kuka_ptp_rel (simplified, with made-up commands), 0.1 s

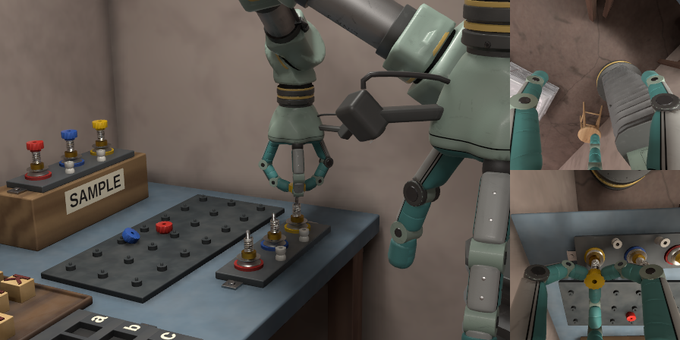R joints 135 35 88 121 52 60 20, 63 -592 75, 0 0 -100, 100 -10 0, 21, tips 0 -19 131, 16 9 131, -16 9 132. L joints 116 25 -86 98 -108 125 -58, 444 86 258, 0 0 -100, 0 -100 0, 142, tips 0 82 147, 71 -41 147, -71 -41 147. Torso joints 253. Base. Camera 826 362 468, -56 -78 -28, -81 59 -2

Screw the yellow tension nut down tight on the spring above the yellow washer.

R: PTP_REL {A1 -0.13, A2 0.25, A3 0.29, A4 0.02, A5 0.44, A6 -0.25, A7 -0.17}
R: GRIP(5.6)
